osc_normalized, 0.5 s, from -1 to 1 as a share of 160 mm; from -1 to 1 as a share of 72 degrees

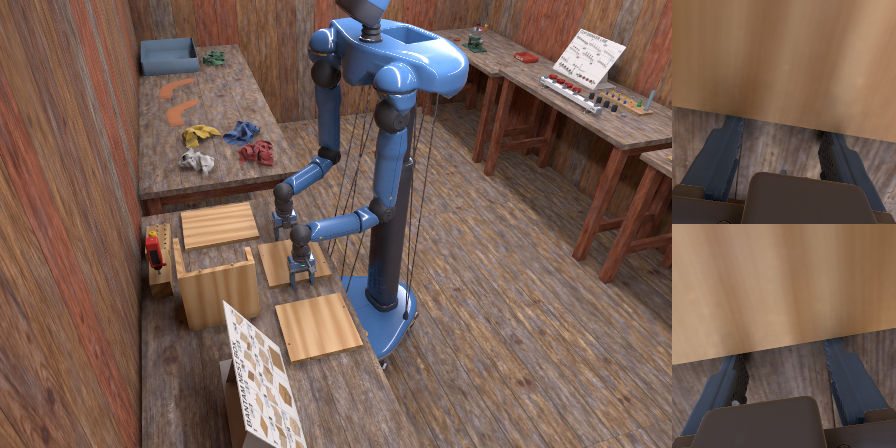R 341 -88 18, 0 0 -100, 97 -22 0, 61. L 405 185 17, 0 0 -100, -97 22 0, 60. Base. Camera 1000 1414 1300, -41 -69 -60, -86 50 2

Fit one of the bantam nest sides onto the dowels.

[0.010, 0.046, -0.001, 0.000, 0.000, 0.000, -0.71, -0.015, -0.049, 0.002, 0.000, 0.000, 0.000, -0.70, 0.000, 0.000, 0.000]
